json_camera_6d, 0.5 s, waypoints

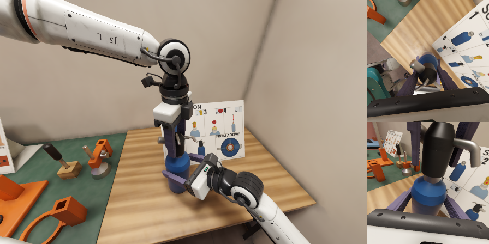R -31 164 475, -70 2 71, 62 -47 63, 93. L -21 77 400, 0 80 59, 39 -55 74, 61. Base. Camera 542, 0 -80 -60
{"right": {"position": [-0.031, 0.164, 0.475], "rotation": [-0.342, -0.884, -0.319, 0.624, -0.467, 0.626], "gripper": 0.093}, "left": {"position": [-0.021, 0.077, 0.400], "rotation": [-0.921, -0.231, 0.315, 0.390, -0.547, 0.741], "gripper": 0.061}, "base": [0.000, 0.000, 0.000]}

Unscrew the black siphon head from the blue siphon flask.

{"right": {"position": [-0.030, 0.166, 0.476], "rotation": [-0.346, -0.884, -0.315, 0.623, -0.468, 0.627], "gripper": 0.083}, "left": {"position": [-0.021, 0.019, 0.357], "rotation": [-0.906, -0.254, 0.338, 0.423, -0.533, 0.733], "gripper": 0.076}, "base": [0.000, 0.000, 0.000]}
